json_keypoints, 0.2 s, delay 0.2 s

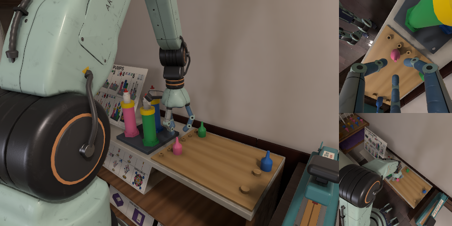R 363 248 113, 0 0 -100, 94 34 0, 43, tips 0 -29 147, 26 15 147, -25 15 147. Base. Camera -22 -268 448, 52 75 -40, 81 -59 -5
{"arm": {"points": [363.1, 247.9, 232.6, 333.4, 237.7, 112.6, 392.2, 258.9, 112.6], "thumb": [0.0, -29.2, 146.5], "index": [25.6, 14.9, 147.0], "middle": [-25.0, 14.5, 147.0]}, "base": [0.0, 0.0, 0.000]}

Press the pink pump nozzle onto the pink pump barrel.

{"arm": {"points": [362.3, 249.2, 194.5, 333.1, 238.1, 74.5, 392.0, 259.3, 74.5], "thumb": [0.0, -29.2, 146.9], "index": [25.7, 15.0, 146.9], "middle": [-25.1, 14.6, 147.0]}, "base": [-0.1, -0.1, 0.000]}
